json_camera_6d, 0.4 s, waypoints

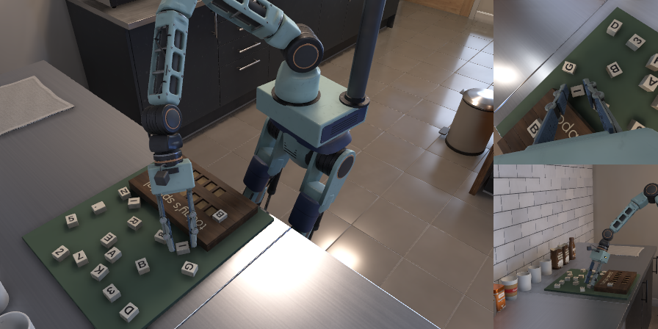R -152 174 955, 12 97 19, -96 16 -21, 38. Base. Camera 806, 1 -76 -65
{"arm": {"position": [-0.152, 0.174, 0.955], "rotation": [0.232, 0.160, -0.959, -0.965, 0.164, -0.206], "gripper": 0.038}, "base": [0.000, 0.000, 0.000]}

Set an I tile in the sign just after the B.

{"arm": {"position": [-0.152, 0.181, 0.960], "rotation": [0.225, 0.161, -0.961, -0.967, 0.159, -0.200], "gripper": 0.021}, "base": [0.000, 0.000, 0.000]}
